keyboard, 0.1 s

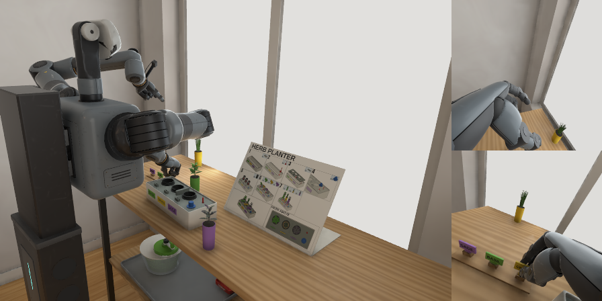R -259 566 1407, -16 94 31, 73 -10 68, 1, tips 17 38 124, 24 55 125, 6 56 125, -13 41 62. L -312 204 1462, 55 71 45, 64 0 -77, 41, tips 17 -7 124, 27 -85 125, 6 -44 74, -13 -40 67. Camera 616, 1 29 96, 100 -3 0

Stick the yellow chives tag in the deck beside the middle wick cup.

R> r3 x1 L> x1
